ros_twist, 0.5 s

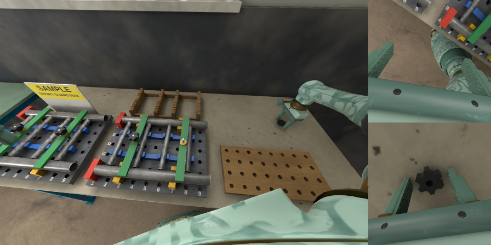R 420 -657 -4, 1 0 -100, 96 -27 0, 58. L 348 332 327, 0 -1 -100, 0 -100 1, 110. Base. Head -15 51. Camera 141 -20 523, 61 -16 -77, -26 -97 0

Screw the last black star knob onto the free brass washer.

right_twist: {linear: {x: -0.001, y: 0.000, z: -0.001}, angular: {x: 0.00, y: -0.01, z: 0.00}}
right_gripper: {position: 0.025}
left_twist: {linear: {x: 0.000, y: 0.000, z: 0.000}, angular: {x: 0.00, y: 0.00, z: 0.00}}
left_gripper: {position: 0.110}
cmd_vel: {linear: {x: 0.000, y: 0.000}, angular: {z: 0.000}}
head: {pan: 0.00, tilt: 0.00}
